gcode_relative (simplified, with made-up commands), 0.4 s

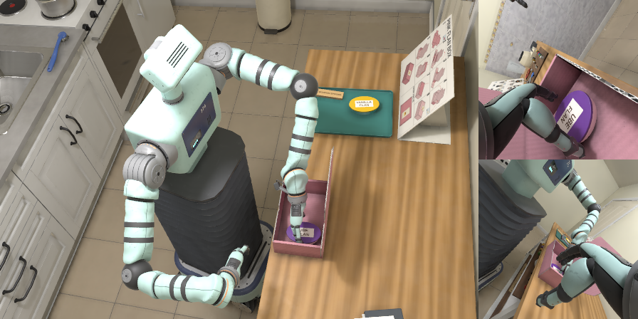R 361 -323 1052, -2 26 -97, -8 96 26, 69, tips 12 -2 104, 18 80 106, 3 80 105. L 453 -75 911, 23 6 -97, -27 96 -1, 81, tips 13 13 102, 17 -90 104, 4 -92 104. Base. Camera 802 -784 2454, -36 47 -81, 88 45 -13

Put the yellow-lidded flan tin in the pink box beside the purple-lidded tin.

T1 G91 G1 X-0.2 Y-0.6 Z-0.1
T2 G91 G1 X-18.2 Y50.1 Z62.3
T2 M100 (thumb) 0.1 0.9 0.0
T2 M100 (index) 0.3 -1.2 0.4
T2 M100 (middle) 0.0 -1.8 -0.5
M100 (base) -0.2 -0.1 0.1
